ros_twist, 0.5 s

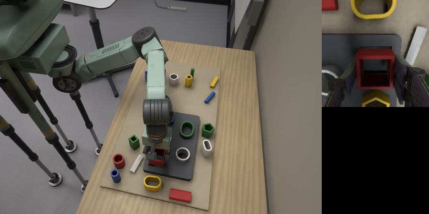R 650 -256 81, 0 0 -100, -100 4 0, 51. Base. Camera 724 -618 820, -10 61 -79, 98 17 0

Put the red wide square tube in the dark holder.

twist: {linear: {x: -0.001, y: -0.001, z: -0.013}, angular: {x: 0.01, y: 0.00, z: 0.00}}
gripper: {position: 0.041}
cmd_vel: {linear: {x: 0.000, y: 0.000}, angular: {z: 0.000}}
